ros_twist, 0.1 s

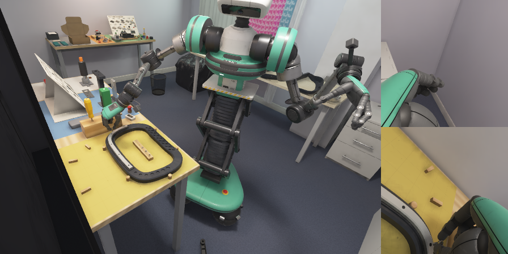R 484 -427 79, -8 -20 -98, 86 -50 4, 0, tips 15 36 124, 16 56 125, 6 44 70, -10 41 62, -21 40 56. L 396 407 398, 64 -49 -59, -61 -80 0, 96, tips 15 12 123, 21 -106 124, 4 -106 125, -13 -107 122, -28 -104 102. Base. Camera 1053 217 656, -76 -31 -56, -43 90 8

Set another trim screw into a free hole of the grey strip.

right_twist: {linear: {x: 0.003, y: -0.022, z: -0.025}, angular: {x: 0.00, y: 0.00, z: 0.00}}
right_gripper: {position: 0.001}
right_thumb: {thumb_x: 0.000, thumb_y: 0.000, thumb_z: 0.000}
right_index: {index_x: 0.000, index_y: 0.000, index_z: 0.000}
right_middle: {middle_x: 0.000, middle_y: 0.000, middle_z: 0.000}
right_ring: {ring_x: 0.000, ring_y: 0.000, ring_z: 0.000}
right_little: {little_x: 0.000, little_y: 0.000, little_z: 0.000}
left_twist: {linear: {x: 0.000, y: 0.000, z: 0.000}, angular: {x: 0.00, y: 0.00, z: 0.00}}
left_gripper: {position: 0.096}
left_thumb: {thumb_x: 0.000, thumb_y: 0.000, thumb_z: 0.000}
left_index: {index_x: 0.000, index_y: 0.000, index_z: 0.000}
left_middle: {middle_x: 0.000, middle_y: 0.000, middle_z: 0.000}
left_ring: {ring_x: 0.000, ring_y: 0.000, ring_z: 0.000}
left_little: {little_x: 0.000, little_y: 0.000, little_z: 0.000}
cmd_vel: {linear: {x: 0.000, y: 0.000}, angular: {z: 0.00}}
